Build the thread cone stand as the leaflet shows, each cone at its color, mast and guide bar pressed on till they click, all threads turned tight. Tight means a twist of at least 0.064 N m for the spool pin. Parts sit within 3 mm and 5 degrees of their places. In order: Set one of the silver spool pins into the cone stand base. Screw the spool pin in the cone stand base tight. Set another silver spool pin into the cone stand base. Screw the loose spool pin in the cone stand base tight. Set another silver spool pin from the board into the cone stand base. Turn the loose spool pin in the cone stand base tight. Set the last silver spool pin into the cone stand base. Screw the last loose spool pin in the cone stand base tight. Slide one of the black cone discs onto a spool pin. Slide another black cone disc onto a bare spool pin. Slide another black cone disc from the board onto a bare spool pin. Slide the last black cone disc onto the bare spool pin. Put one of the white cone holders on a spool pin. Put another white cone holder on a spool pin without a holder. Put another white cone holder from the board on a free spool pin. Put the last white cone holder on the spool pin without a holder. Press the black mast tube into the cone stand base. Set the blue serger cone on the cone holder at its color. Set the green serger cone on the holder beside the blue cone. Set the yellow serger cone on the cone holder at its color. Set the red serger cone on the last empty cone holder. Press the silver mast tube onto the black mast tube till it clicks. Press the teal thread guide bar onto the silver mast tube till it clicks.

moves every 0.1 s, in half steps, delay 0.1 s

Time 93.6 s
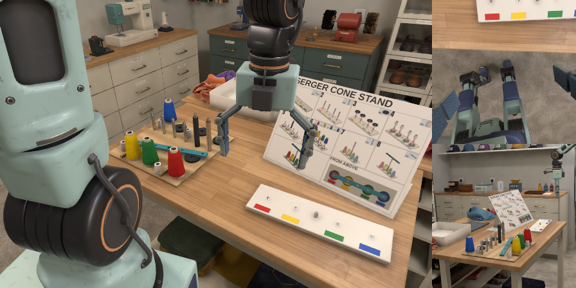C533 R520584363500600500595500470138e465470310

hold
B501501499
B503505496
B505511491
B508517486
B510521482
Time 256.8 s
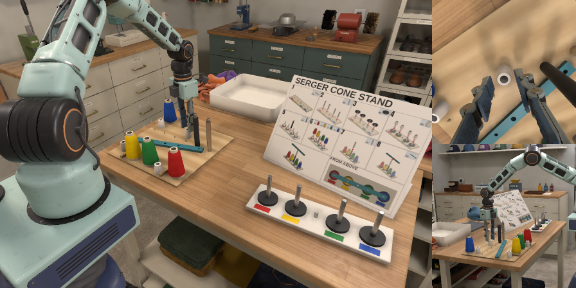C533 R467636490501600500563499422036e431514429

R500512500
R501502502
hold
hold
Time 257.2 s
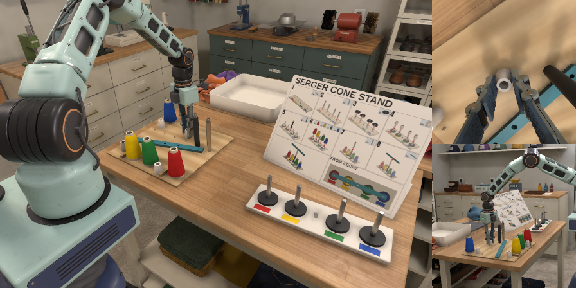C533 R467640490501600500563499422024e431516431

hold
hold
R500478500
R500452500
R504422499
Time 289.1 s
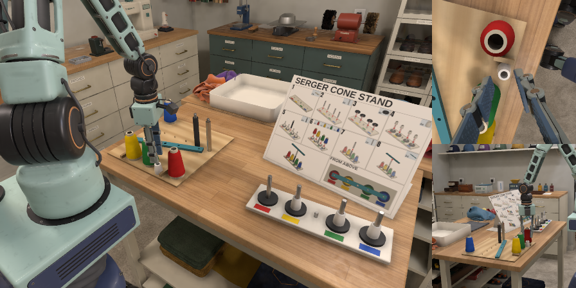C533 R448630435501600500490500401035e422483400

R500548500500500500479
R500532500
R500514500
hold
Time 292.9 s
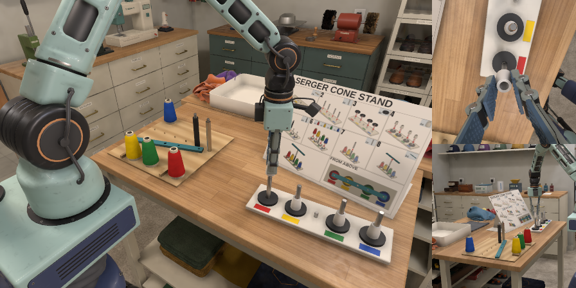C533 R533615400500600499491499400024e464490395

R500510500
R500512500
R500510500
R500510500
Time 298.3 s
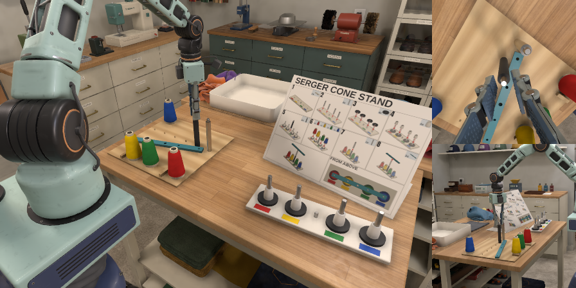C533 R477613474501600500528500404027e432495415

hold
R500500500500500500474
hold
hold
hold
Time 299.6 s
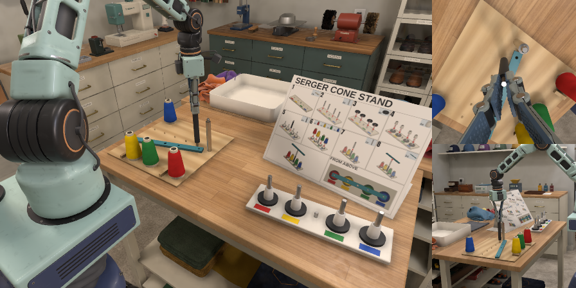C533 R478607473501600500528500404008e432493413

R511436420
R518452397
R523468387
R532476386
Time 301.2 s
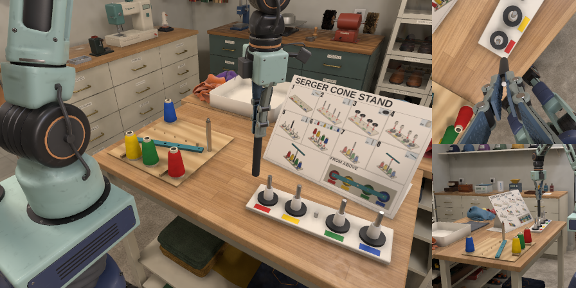C533 R525585394500600500528500404008e446476378

R613502459
R614510466
R609526473
R598546479
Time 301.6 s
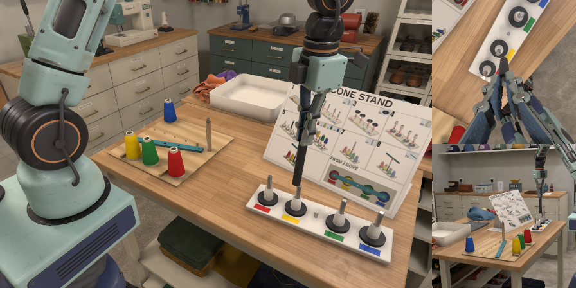C533 R546585386499600499528500404008e464485385

R565568489e565554518
R533580497e540542519
R508568501
R498550501
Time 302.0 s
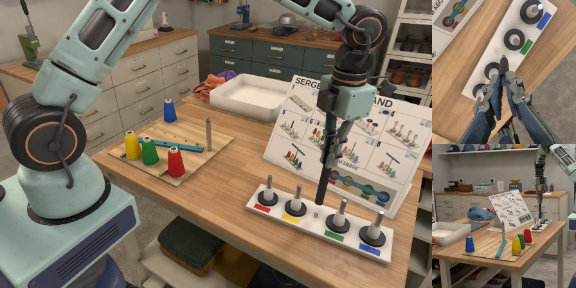C533 R561599382499600500528500404008e480497388

R498524501
hold
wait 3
R500502500
R500506500
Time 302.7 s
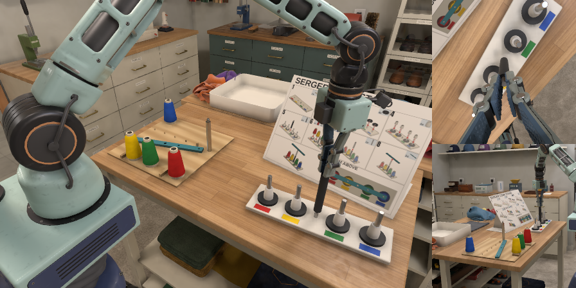C533 R561605382500600500528499404008e481499389

R498510501
R498512501
R500510500
R502510499
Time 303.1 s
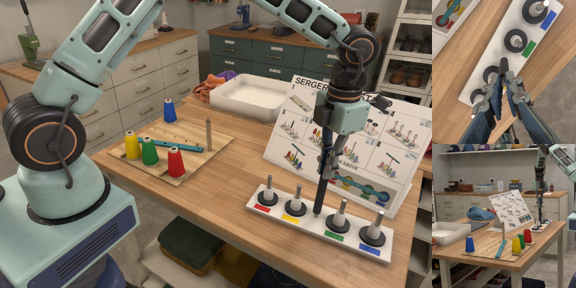C533 R561607383500600500528499404008e482499389

R500508500
hold
hold
hold
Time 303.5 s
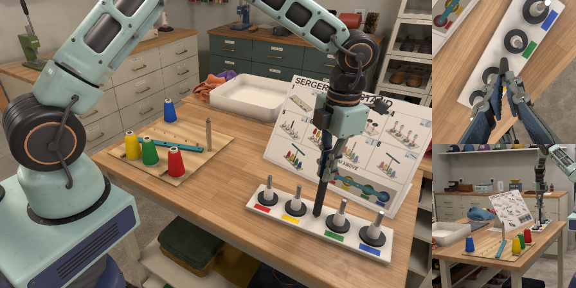C533 R561609383500600500528499404008e482500389

R500510500
R500520500
R500524500
R500524500
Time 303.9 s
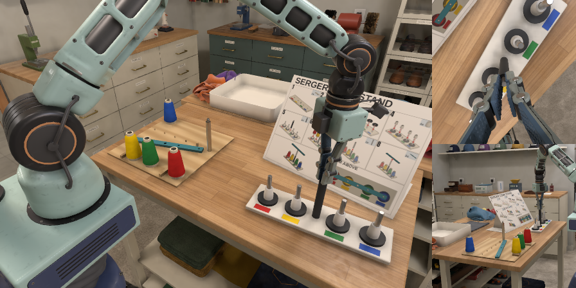C533 R561611383500600500528499404008e483501390

R500532500
R498538501
R498538501
hold
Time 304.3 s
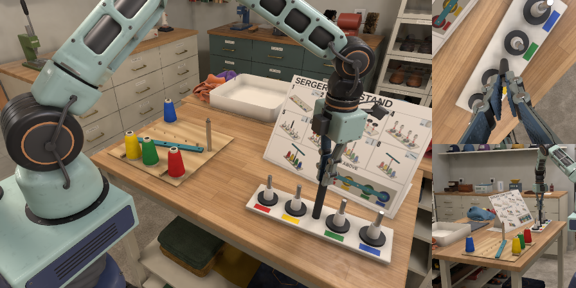C533 R561612383501600500528500404009e484501390

hold
R498526501
R497516500
R497508500
R498500501
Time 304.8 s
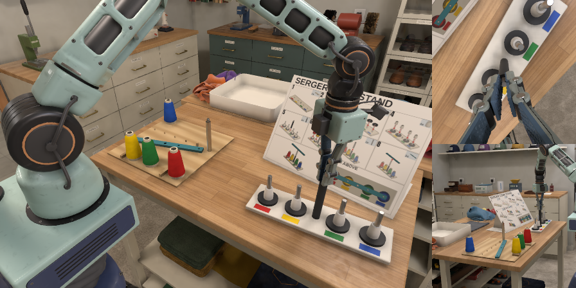C533 R561612383501600500528499404009e483501390

R498498501
hold
hold
R500498500500500500513
R500500500
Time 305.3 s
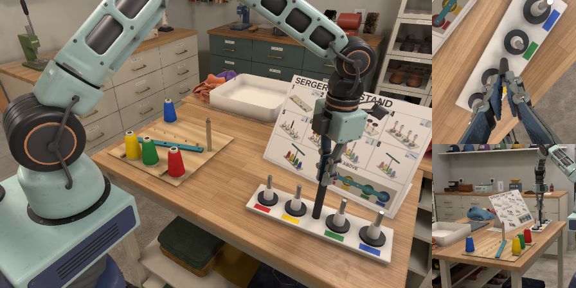C533 R561612383501600499528499404009e483501390

hold
hold
hold
hold
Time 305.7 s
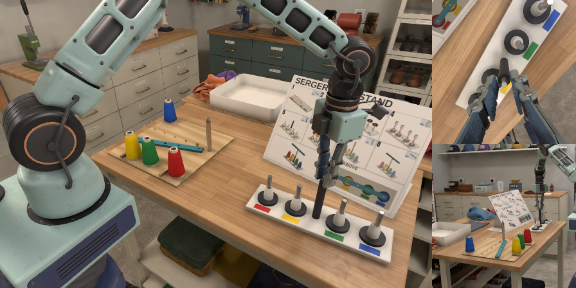C533 R561612383501600499528499404022e483501390

R500478500
R497452502
R484432518500498500500
R465426540500496500534
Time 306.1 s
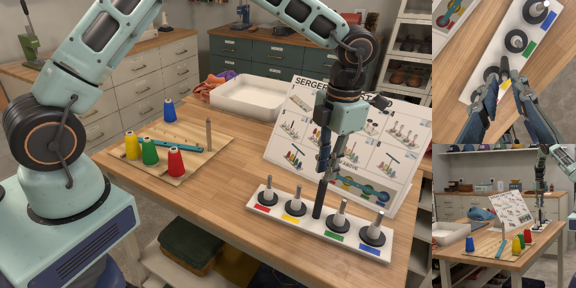C533 R561605383501600500528499404022e481499389

R445442566500496500500e436462515
R428466583500494500500e431468522
R422486592500494500500e432472520
R419496594500494500500e436476520
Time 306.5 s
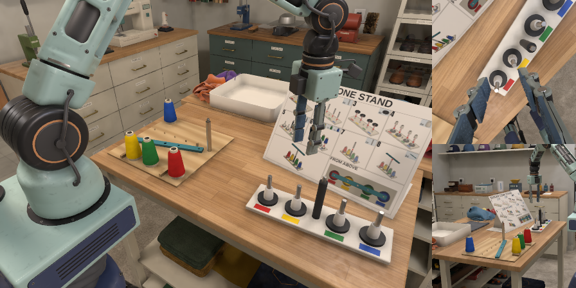C533 R548594398502600500532499405055e468491391

R419504594500494500500
R420508596502494499500
R419510594502494499500
R418510596500494500500
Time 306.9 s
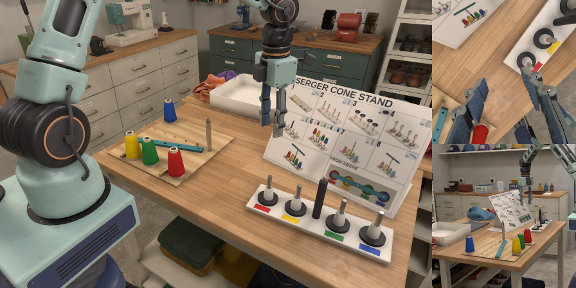C533 R531595419503600500536499407056e455486395

R420510596500492500500
R420510596502492499500
R419508594502494499500e456506525
R419508594503494500500e458510528
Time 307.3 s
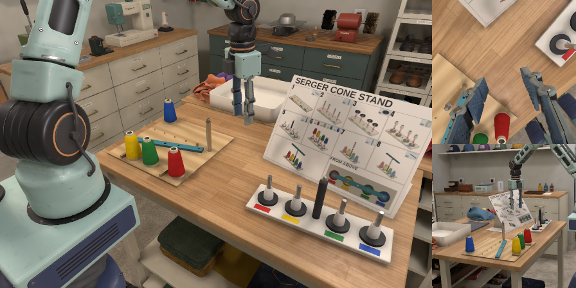C533 R516597438504600500540499408056e445485399

R421510593503494500500
R419510594502494499500
R421510593502494499500
R420510596502494499500
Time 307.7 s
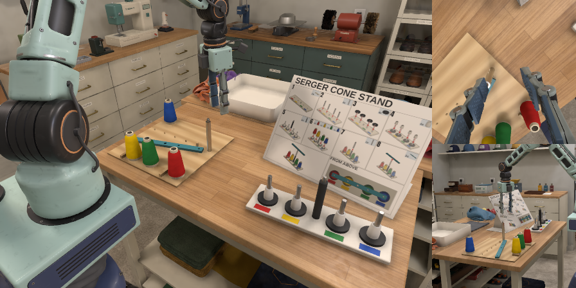C533 R499599458505600501544499410056e436488406

R420510596502494499500
R419508594502492499500
R419508594503492500500e464536539
R421510593503494500500
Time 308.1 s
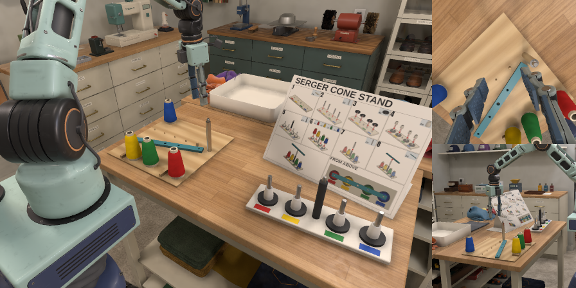C533 R479601482506600502549499413056e429494414

R421510593502494499500
R418510596502494499500
R420510596503494498500
R421512593504494499500
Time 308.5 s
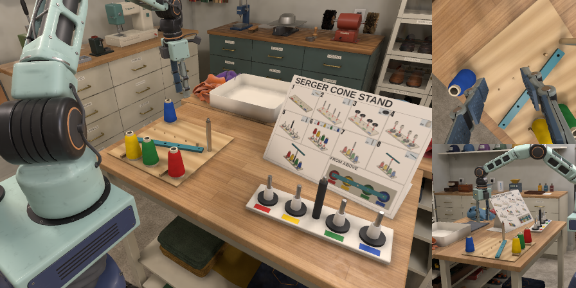C533 R462603502507600503553499415056e423504423

R425518589503494500500
R434526578503494500500
R455534553
R478532527503498500500
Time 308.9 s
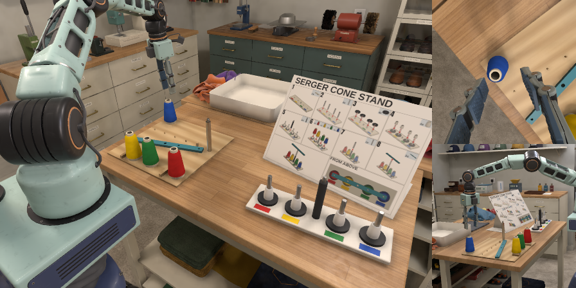C533 R448607519508600504556499417056e420520433

R494520512
hold
hold
R502498499
